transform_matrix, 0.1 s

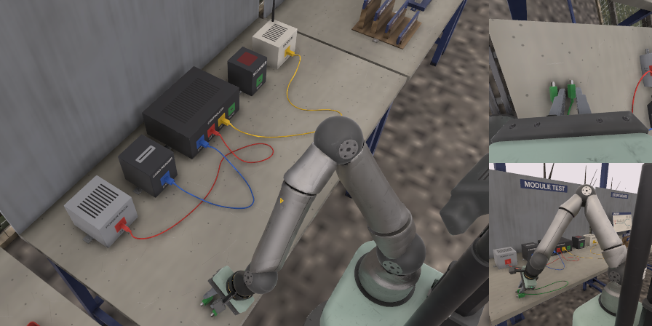R 394 319 32, 50 24 -83, 87 -16 47, 20. Camera 73 654 1217, 34 -51 -79, -83 -56 1
matrix: 0.021 0.865 0.501 0.394 0.957 -0.162 0.239 0.319 0.288 0.474 -0.832 0.032; gripper: 0.020

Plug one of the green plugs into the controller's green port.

matrix: 0.023 0.860 0.510 0.394 0.957 -0.167 0.239 0.320 0.290 0.483 -0.826 0.025
